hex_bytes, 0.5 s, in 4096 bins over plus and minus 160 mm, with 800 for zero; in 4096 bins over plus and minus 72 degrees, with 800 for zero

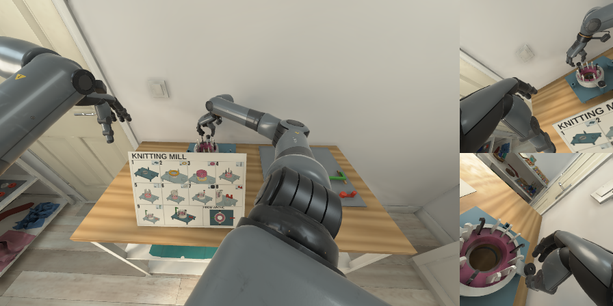R -125 491 703, 3 99 14, -97 0 22, 38, tips 17 20 123, 26 75 124, 6 74 125, -13 40 67. L -348 260 406, -1 100 0, 15 0 -99, 96, tips 17 13 122, 29 -106 123, 6 -107 125, -18 -107 121. Base. Head -58 42. Camera 1425, 0 67 74, 100 0 0

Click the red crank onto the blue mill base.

81364D60480D80A84A98E800800800800800800800800800800800800800800800800800800000800800800800800800800800800800800800800800802800800
